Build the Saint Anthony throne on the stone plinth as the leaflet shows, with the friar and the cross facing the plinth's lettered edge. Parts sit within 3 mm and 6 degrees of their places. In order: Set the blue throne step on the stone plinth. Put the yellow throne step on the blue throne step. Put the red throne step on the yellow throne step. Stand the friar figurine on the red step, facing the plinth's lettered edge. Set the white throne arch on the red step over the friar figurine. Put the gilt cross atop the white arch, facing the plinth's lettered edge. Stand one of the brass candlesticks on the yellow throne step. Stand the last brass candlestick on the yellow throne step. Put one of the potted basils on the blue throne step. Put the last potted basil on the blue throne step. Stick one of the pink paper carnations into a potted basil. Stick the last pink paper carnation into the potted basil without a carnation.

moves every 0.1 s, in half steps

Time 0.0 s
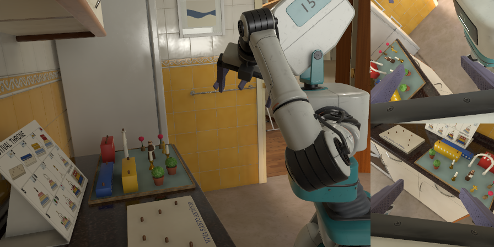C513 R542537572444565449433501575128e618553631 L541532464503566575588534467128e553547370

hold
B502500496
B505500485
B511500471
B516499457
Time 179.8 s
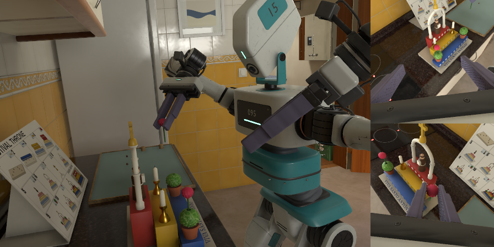C513 R480551460458568440418499557025e490513573 L530536378433564537548500588128e616551380

R526552453498490500500
R514542479498496500500
R504524496
R500508500
hold
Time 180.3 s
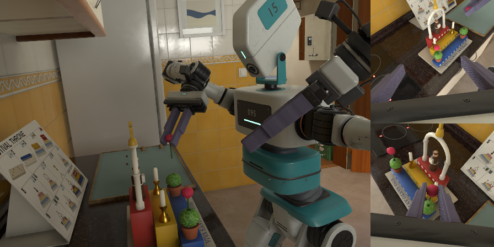C513 R484560454460567437415500553025e488516568 L530536378433564537548500588128e616551380

hold
R500514500
R500528502502500502500
R500540502
R500542500
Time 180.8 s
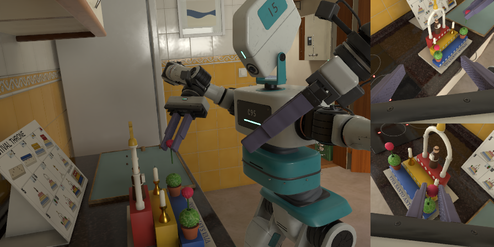C513 R484565454460567438415499553025e487518567 L530536378433564537548500588128e616551380

R500536500e496508496
R500526500
R500520500
R500518500
R500516500
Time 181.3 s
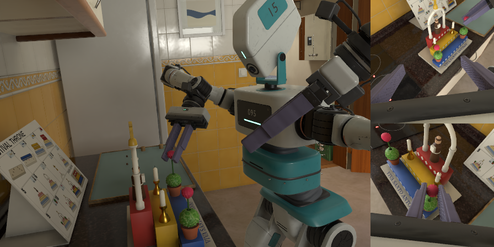C513 R484572454460567438415499553025e486520566 L530536378433564537548500588128e616551380

R500518500
R500516502496500502500
R500510502492500505500
R502506504490500505500
R502506504490500505500
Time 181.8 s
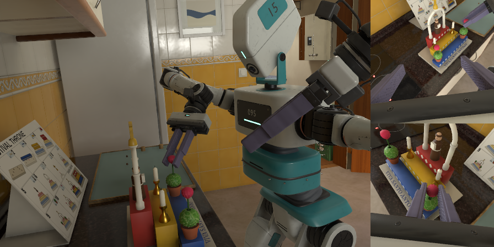C513 R484576454458563435415499553025e485523567 L530536378433564537548500588128e616551380

R500504502492500505500
hold
hold
hold
R502500500500500500509
hold
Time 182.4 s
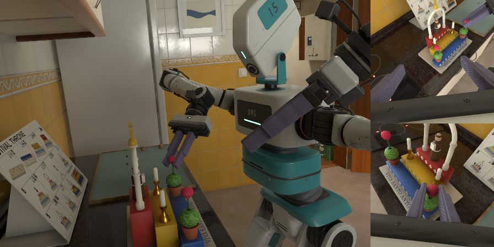C513 R484576455457560433416499553025e484524568 L530536378433564537548500588128e616551380

hold
R500500500
R505500510504500498500
R514498525509500493500
R521496532513500491500e512476517
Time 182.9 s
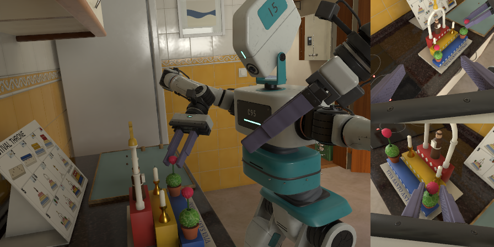C513 R486576457458563435415499553034e484523569 L530536378433564537548500588128e616551380

R519496532511500491500e512478517
R514496523509500493500
R507498513
hold
hold
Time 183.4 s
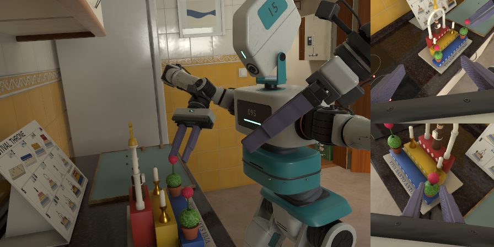C513 R489575462462569439415500553034e486519572 L530536378433564537548500588128e616551380

R500500500500500500487
hold
hold
hold
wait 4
R497502494
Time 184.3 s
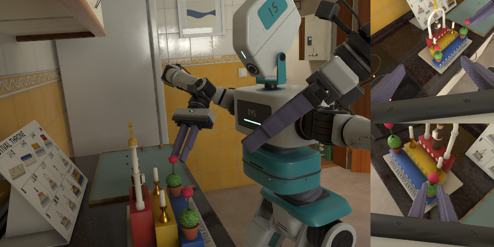C513 R489575462462569439415500553021e486519572 L530536378433564537548500588128e616551380

R493502491
R493500491
R495500492
hold
R498500498
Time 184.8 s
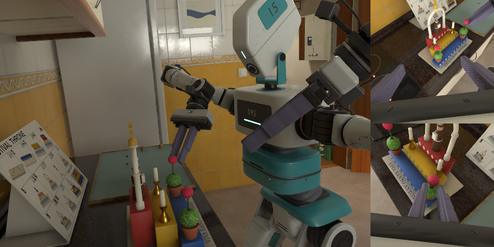C513 R488576460462569439415500553021e486520571 L530536378433564537548500588128e616551380

hold
hold
hold
R500500498
R498500496
R498500496
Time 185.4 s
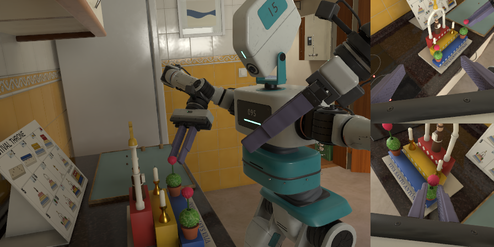C513 R488576460462569439415500553021e486520570 L530536378433564537548500588128e616551380

hold
R500500498
hold
R498500498
hold
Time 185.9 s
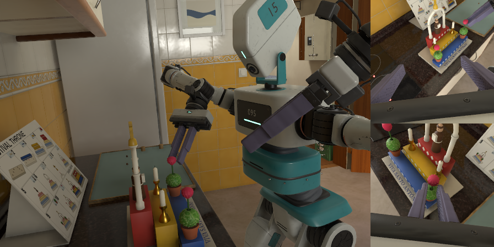C513 R487575459462569439415500553021e486520570 L530536378433564537548500588128e616551380

hold
hold
hold
R502500502
R507500509
R510500517
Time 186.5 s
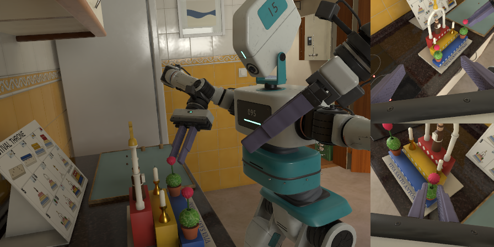C513 R488576461462569439415500553021e486520570 L530536378433564537548500588128e616551380

R507500513
hold
hold
hold
R505480508
R512460517
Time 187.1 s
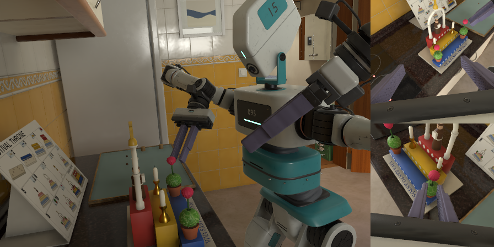C513 R489574462462569439415500553021e486519572 L530536378433564537548500588128e616551380

R521438534
R529426548500500500529e529464548
R533420555
R533424555
R528442542
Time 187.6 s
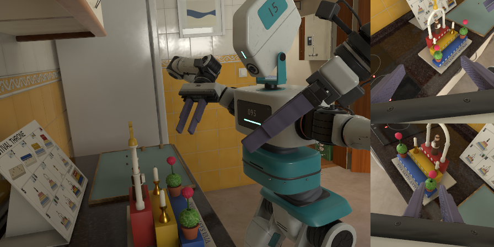C513 R497555475461569439415500553042e493512585 L530536378432564537548500588128e616551380

R519460526
R507480511
R500494504
hold
hold
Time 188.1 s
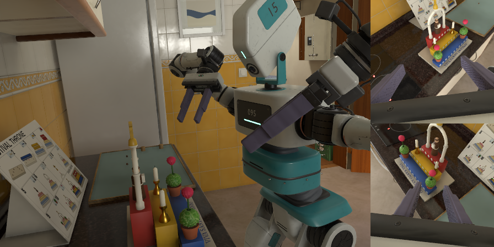C513 R499549478462569439415500553050e495510588 L530536378433564537548500588128e616551380

hold
hold
hold
hold
hold
